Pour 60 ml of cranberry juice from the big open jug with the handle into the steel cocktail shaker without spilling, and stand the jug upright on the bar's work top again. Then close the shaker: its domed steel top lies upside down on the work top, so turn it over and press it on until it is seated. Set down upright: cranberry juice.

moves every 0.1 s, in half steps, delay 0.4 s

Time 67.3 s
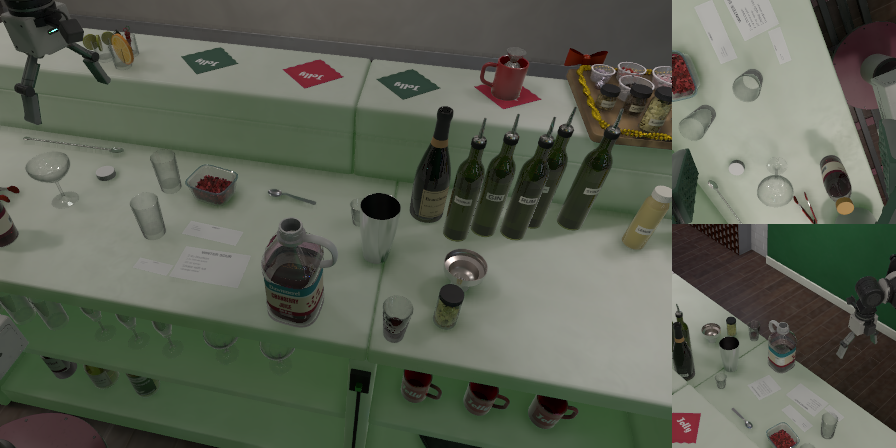C545 R385611436501600500456500410126e292549348

hold
R502502498500504500500
R506504499500510498500
R517510496503524496500
R529516494505538495500
R542526488507556493500
R555534485509572491500
R563538483511586491500
R569540482514592490500
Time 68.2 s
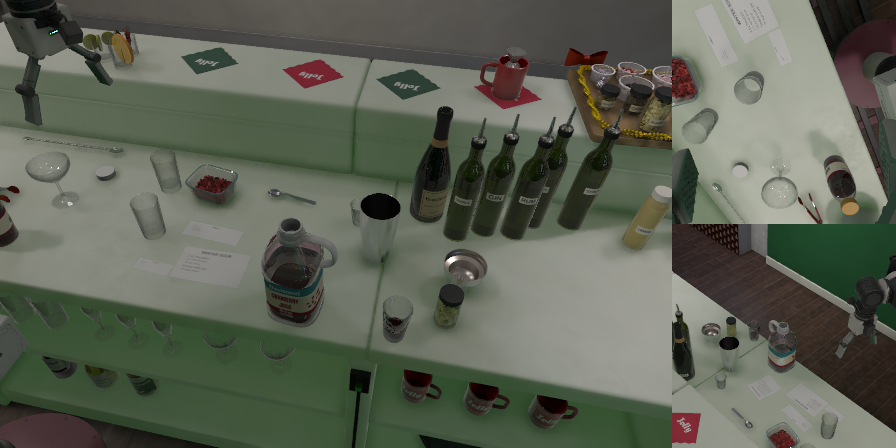C545 R387611436502600501449501414126e292549348

R572542480514594490500
R574542480516596490500
R574542480516596490500
R574542480518596490500
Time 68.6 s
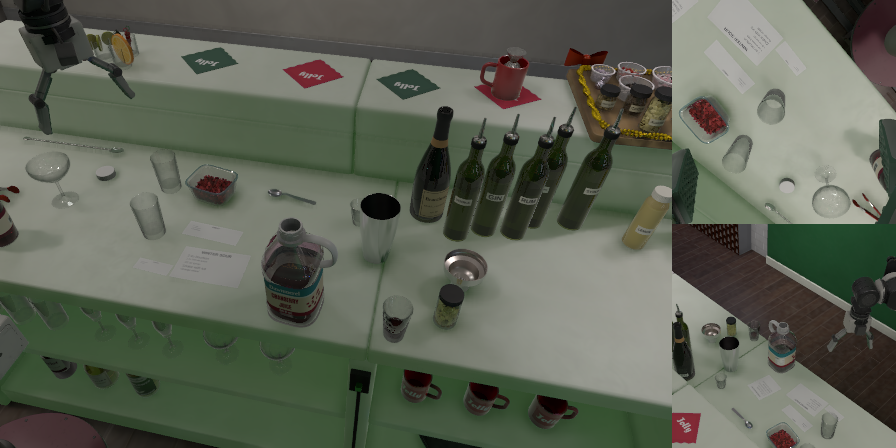C545 R395617434507600504420508441126e293549349

R572542478520596491500
R572542476520594491500
R574542476522594489500
R574542476522594489500
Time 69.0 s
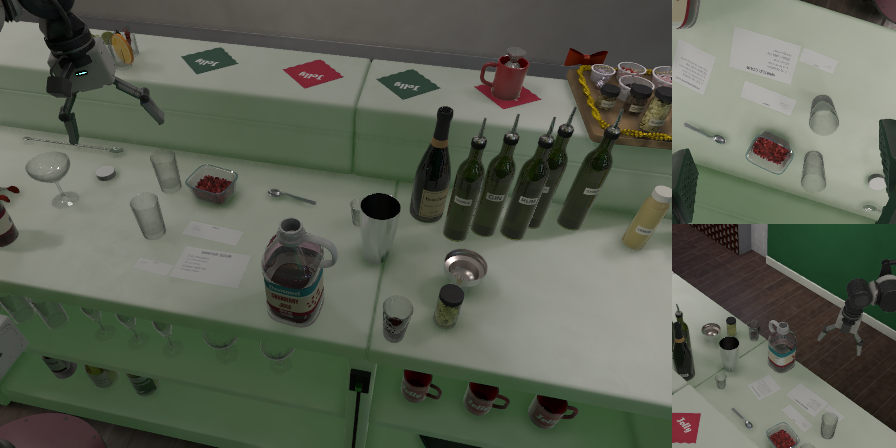C545 R406623431514599507402515484126e295549351

R572542474524594489500
R575542472526594489500
R574542474528592490500
R572542474528592490500
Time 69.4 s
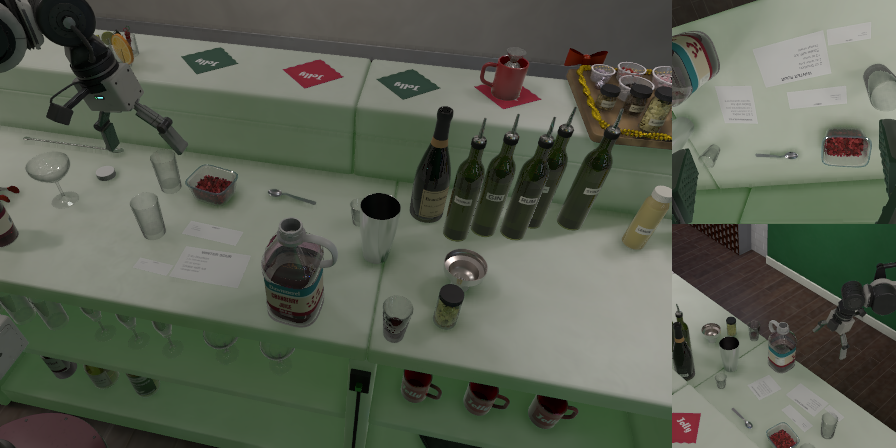C545 R419630427524597507411519543126e299549354

R566538475528584490500
R558532478525574491500
R545524480519558493500
R532518486515540494500
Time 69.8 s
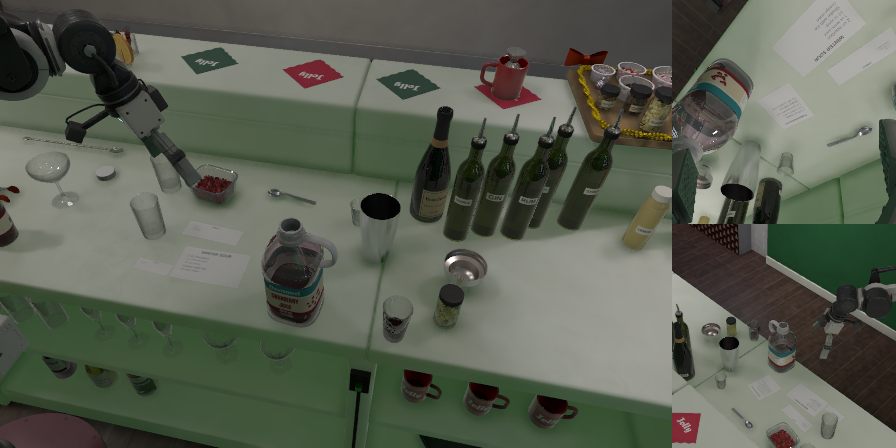C545 R431637422533594506446513583126e304549356

R519512493508524497500
R510506497504512499500
R504502499
hold
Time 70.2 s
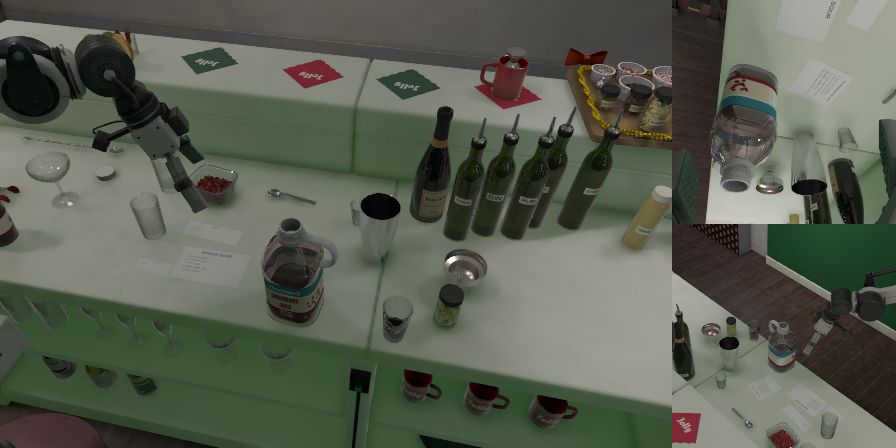C545 R440642419539592504483503598126e308550359

hold
R500508500499504496500
R502520500497508492500
R504542499495516481500
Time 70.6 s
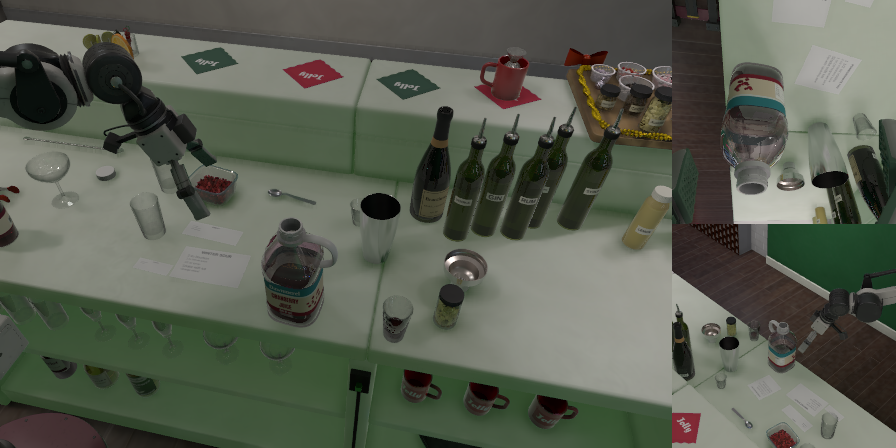C545 R442643418540591504490500600126e309550359

R507564497492524473500
R511592495490532458500
R513612492489538446500
R524624489493540438500
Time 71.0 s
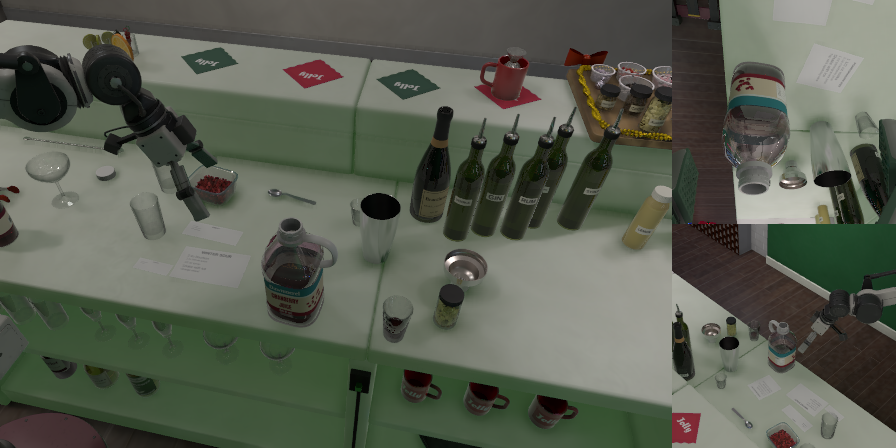C545 R442645418543590502493501600126e310550359

R533622484497538437500
R543602482501528450500
R549580481501518466500
R543552484501510482500
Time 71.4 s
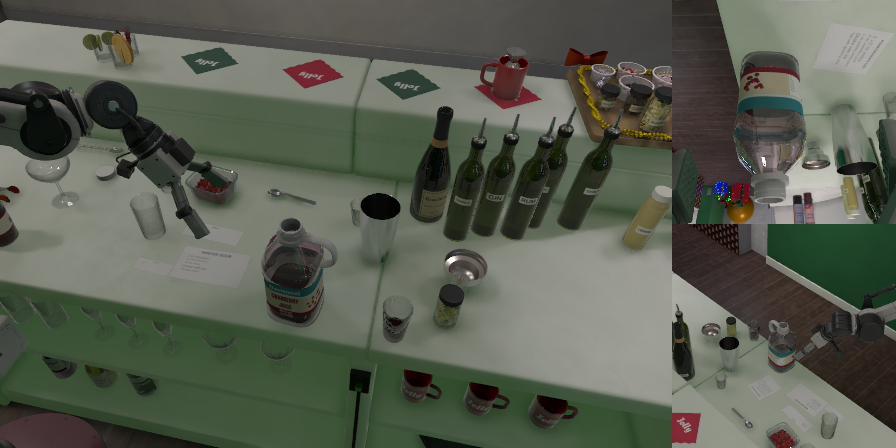C545 R443657417558581490509506599126e314551363

R534534489
R521518495
hold
hold
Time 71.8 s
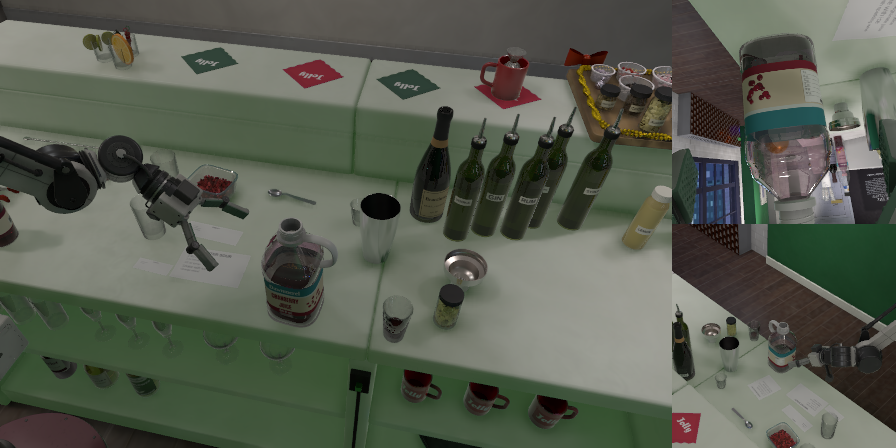C545 R449675415577560478527501596126e330556376

hold
hold
R507502497
R517504494
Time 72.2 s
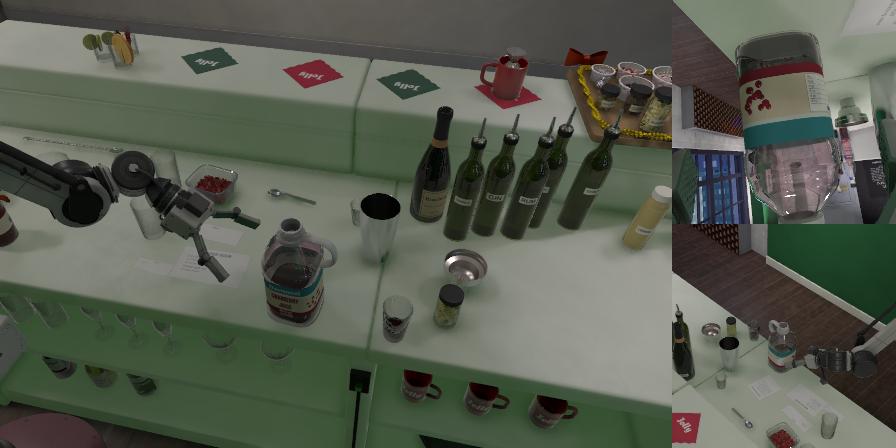C545 R454679413578557476529500596126e336559380

R536510487500498500500
R555516482500496500500
R574522476500494500500
R587524474
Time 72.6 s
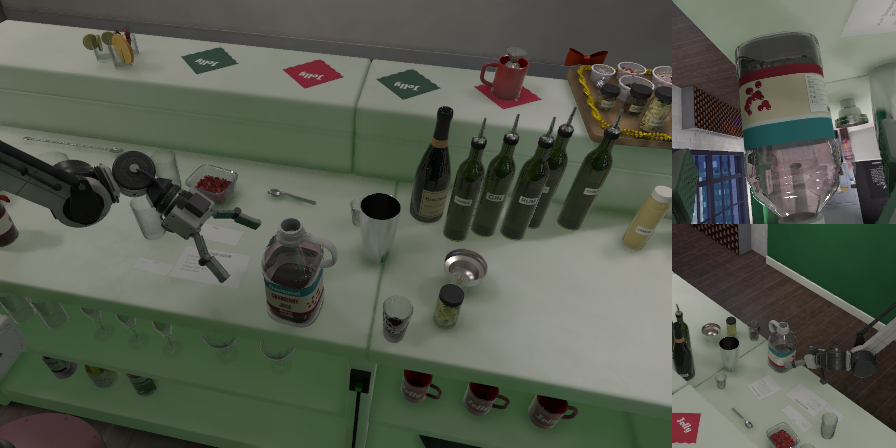C545 R454679413578557476529500596126e336559380

R585520474
R578514477500498500500
R565508481
R555504485
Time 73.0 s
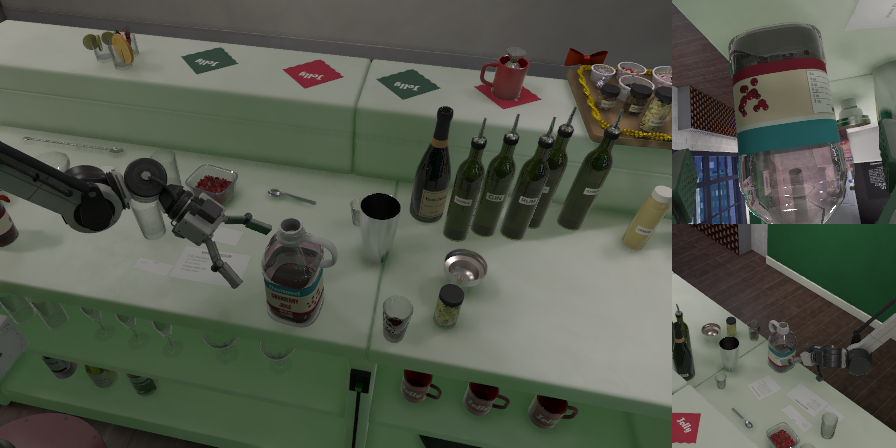C545 R463682410579557478527501596126e343562380

R542502488
R534500491
hold
R510500497
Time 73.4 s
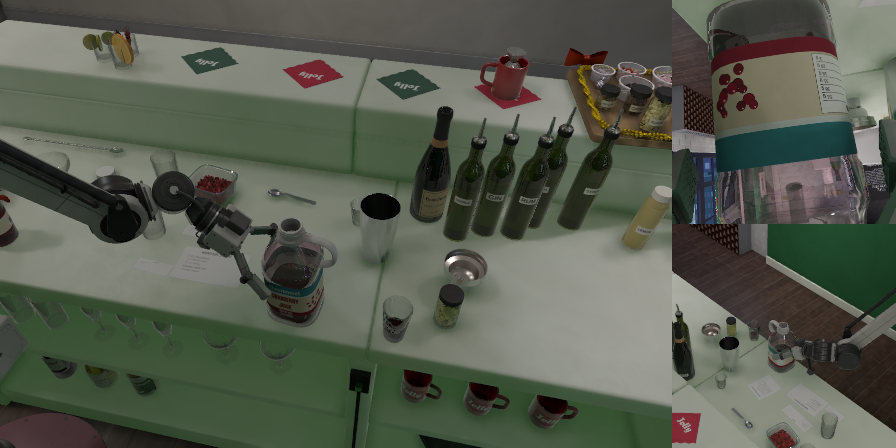C545 R474684407579558478526500597126e349565380

hold
hold
R500500500500500500464
hold
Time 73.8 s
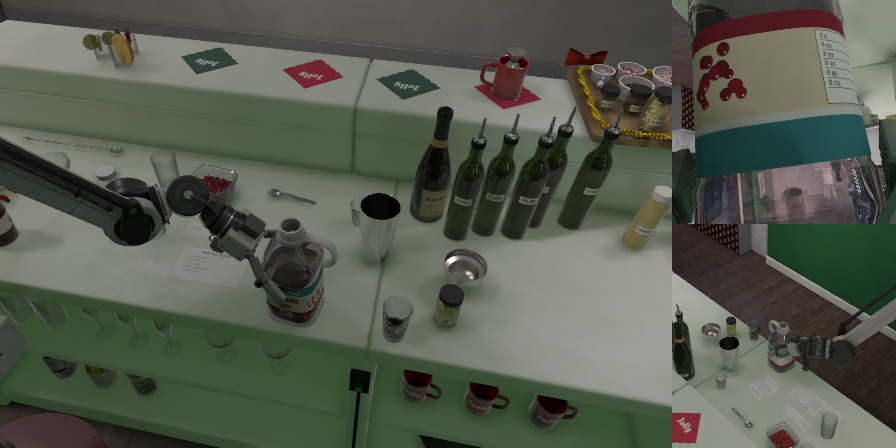C545 R480684405579558479526500597126e352567380

hold
hold
hold
hold
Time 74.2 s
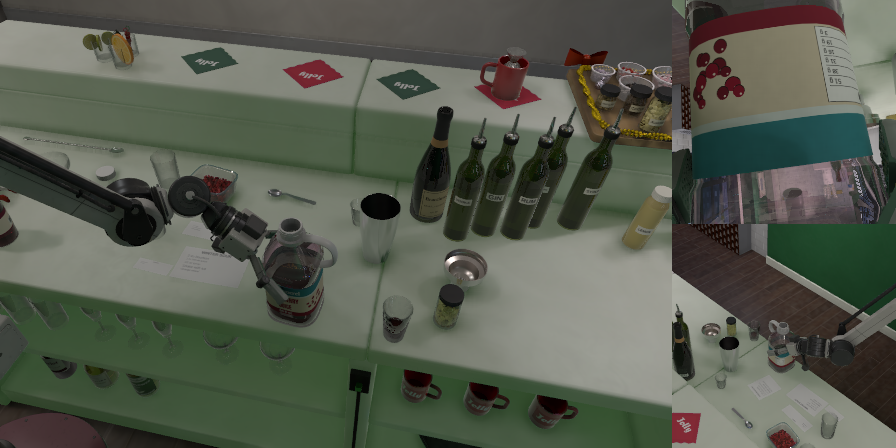C545 R481684405579557479526500597123e352567380

hold
hold
R500494498
R500488498
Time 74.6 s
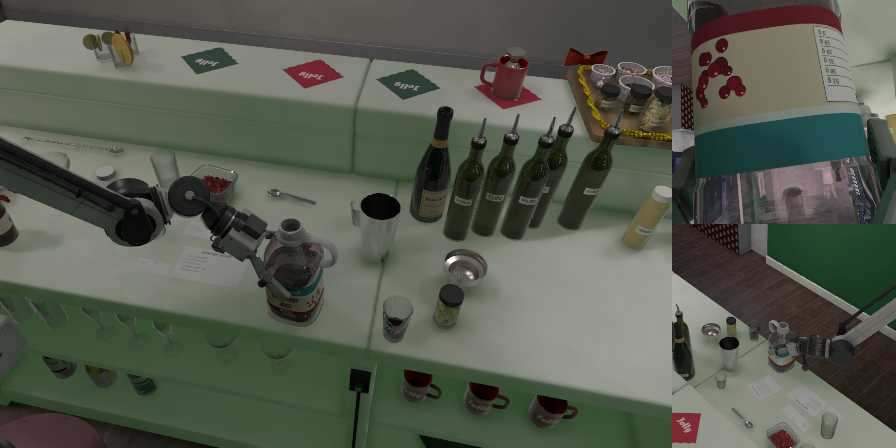C545 R481684405579557479526500597115e352567380

R500472498
R498458500
R498448502
R496442501
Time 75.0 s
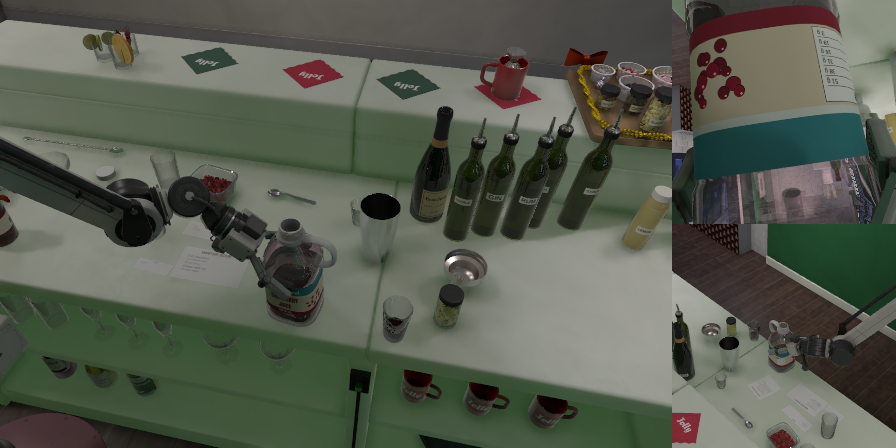C545 R481684405579557479526500597113e352567379

R498450502
R496462499
R498478500
hold
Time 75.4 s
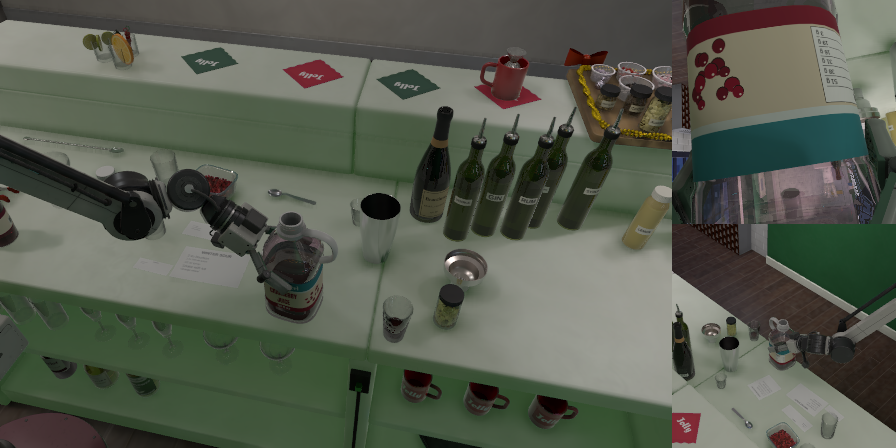C545 R481680405579558479526500597113e349565378

hold
hold
R502496500
R506494501498502500500
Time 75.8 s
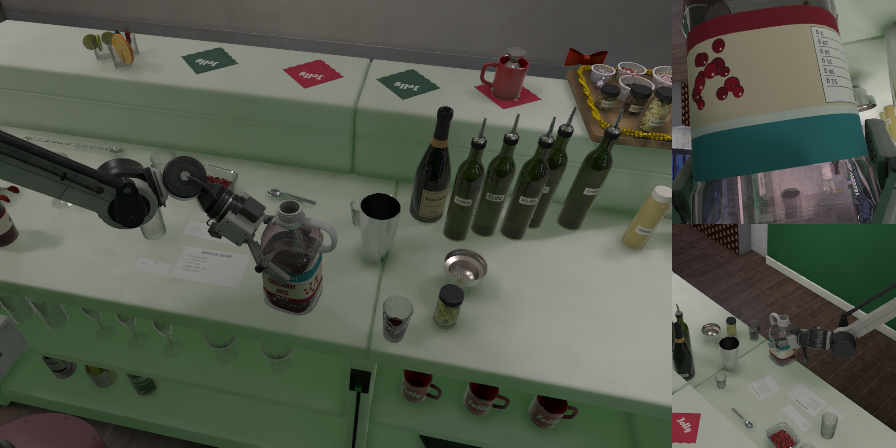C545 R481673405579558479526500597113e345562376

R514494502494504501500
R522492503492508503500
R534490503485512504500
R546488504479516507500
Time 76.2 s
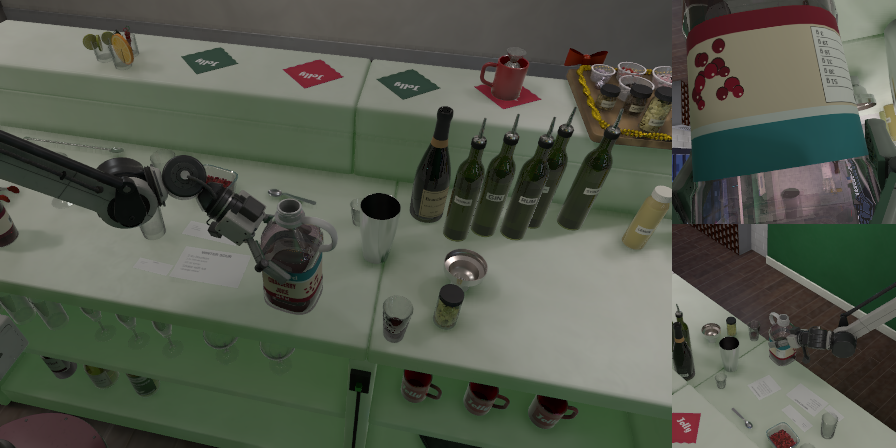C545 R481673405579558479526500597113e345562376

R558486506470518510500
R566486507464520513500
R567486510457520516500
R567488511453520520500
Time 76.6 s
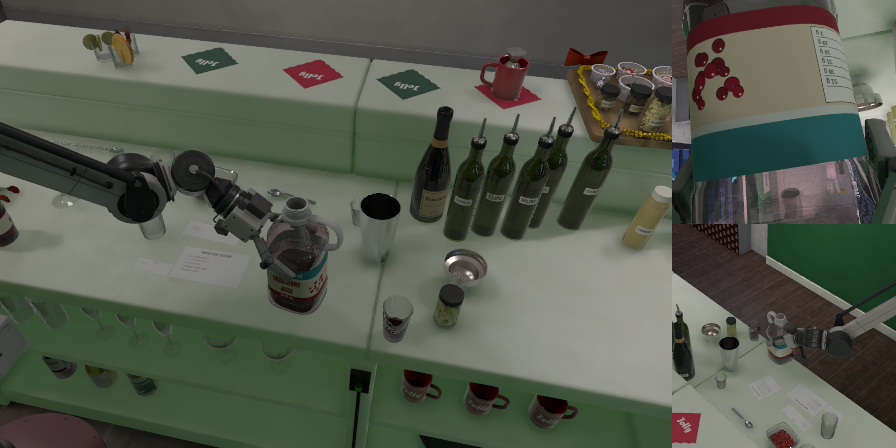C545 R485672405577558472530506595113e350565379

R561490515450518523500
R552494517448514525500
R544498520446510527500
R533502521446508527500
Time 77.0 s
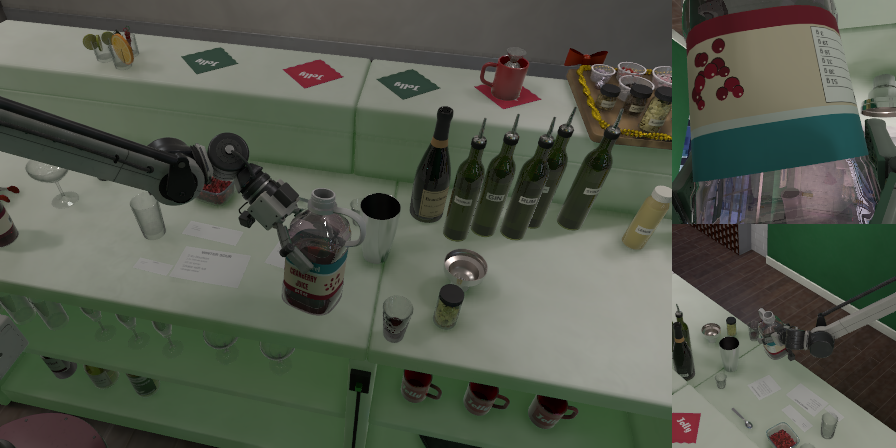C545 R494671406569556455538525589113e357572385

R525504520445504529500
R516504516445504529500
R510502512445502529500
R505502507447500529500
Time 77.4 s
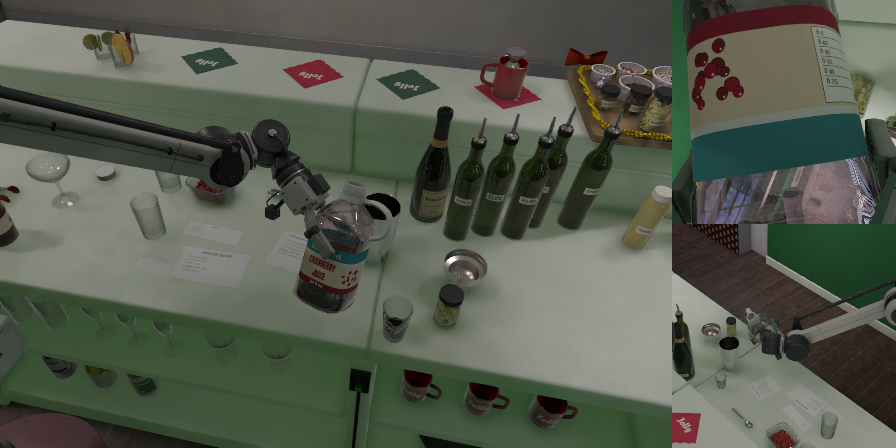C545 R504671409556547432539557572113e372589396

R500498502452500528500
R496494497454500526500
R497490495458500522500
R497488495463500521500
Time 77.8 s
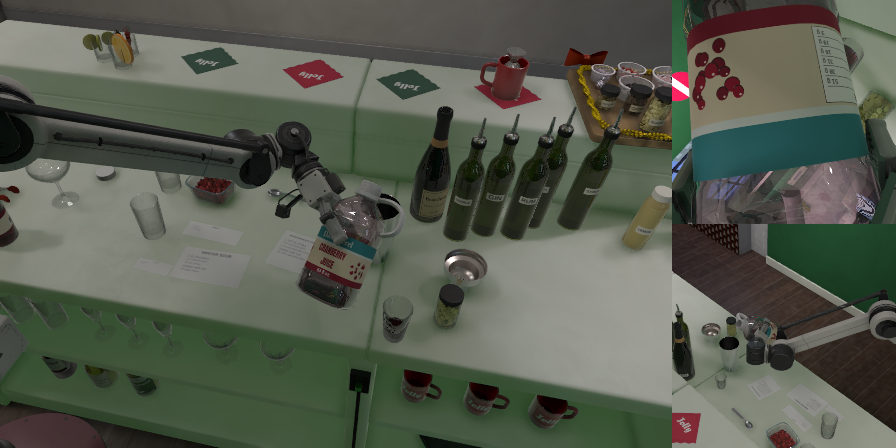C545 R507672411548533419530581550114e379602402

R497486495469500518500
R496484497474500514500
R496484497480500511500
R498484498482500510500
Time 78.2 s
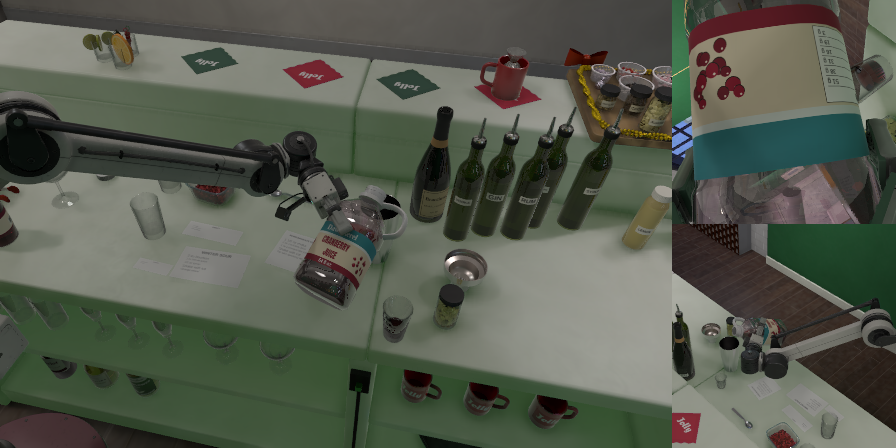C545 R507671411545520413518593531114e381608405

R498486500
R500490500489500505500
R500492500493500503500
hold
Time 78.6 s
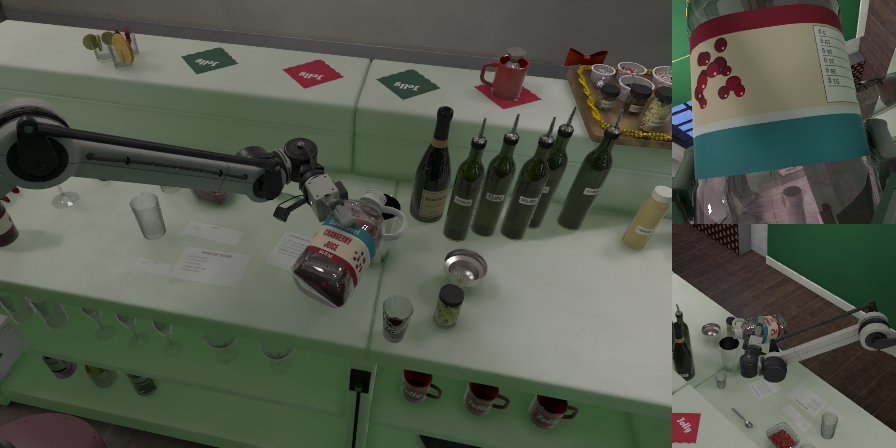C545 R506669410543510410509598516114e383611406

hold
R498496500498500502500
hold
hold
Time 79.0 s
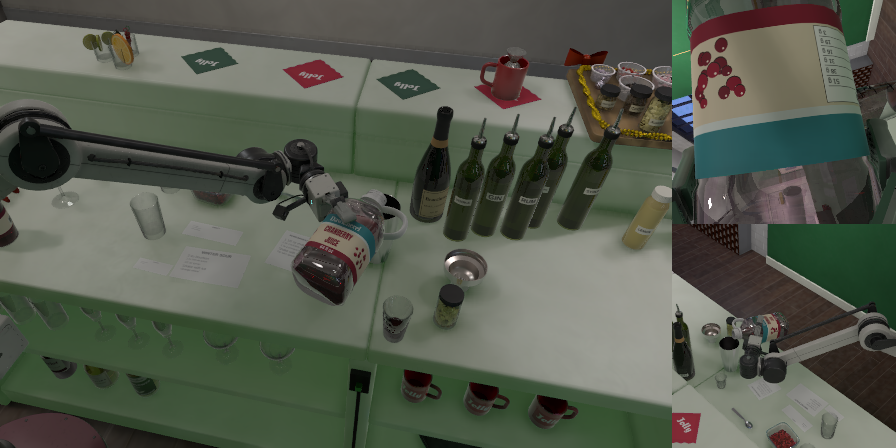C545 R506668410543507410507599511114e383612406

hold
hold
hold
hold
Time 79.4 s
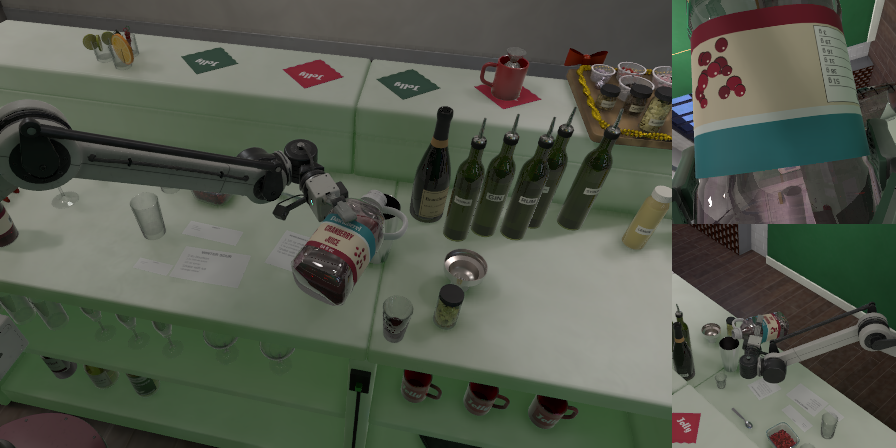C545 R506668410543507410506599511115e383612406

hold
hold
hold
hold
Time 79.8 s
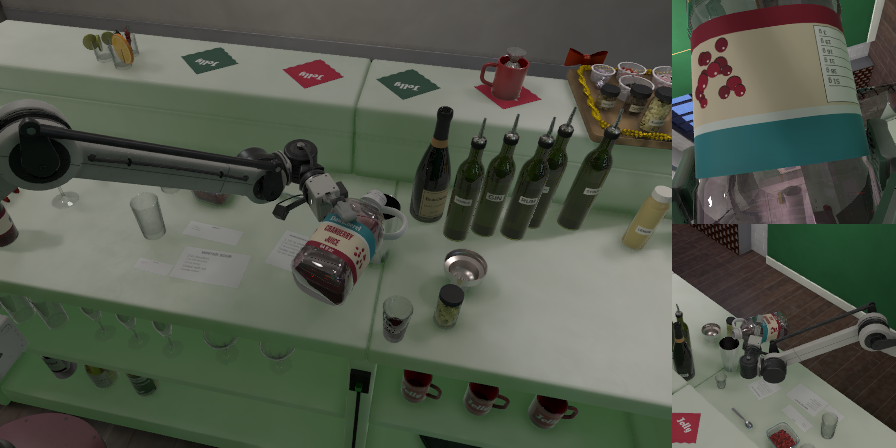C545 R506668410543507410506599511115e383612406

hold
hold
hold
hold
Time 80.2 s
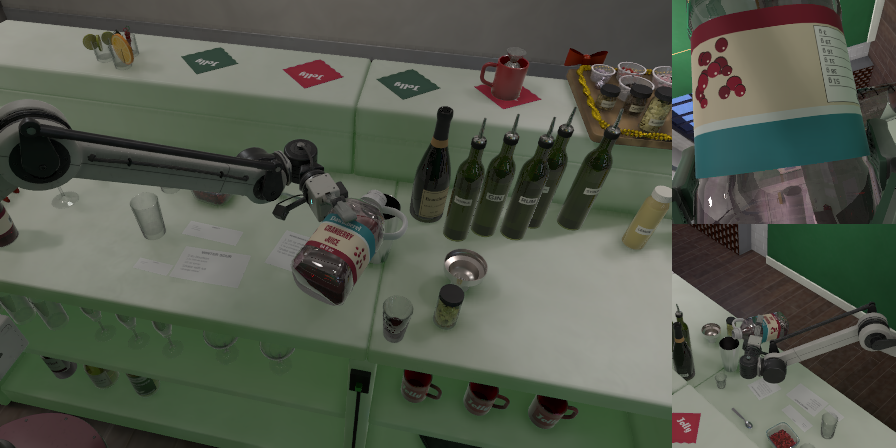C545 R506668410543507410506599511115e383612406

R500494500496500501500
R500492502493498503500
R500490502491498505500
hold
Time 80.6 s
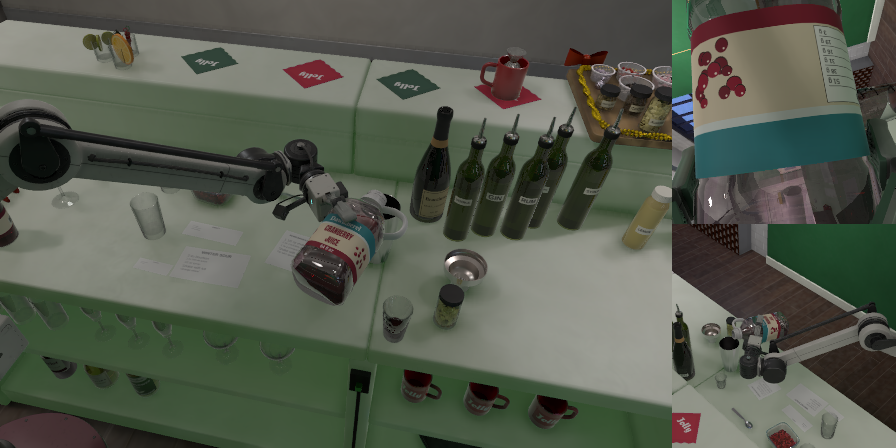C545 R506668410543507410506599511115e383612406

R500490500491500505500
R500490500491500505500
R500488500491500505500
R500488502491500505500
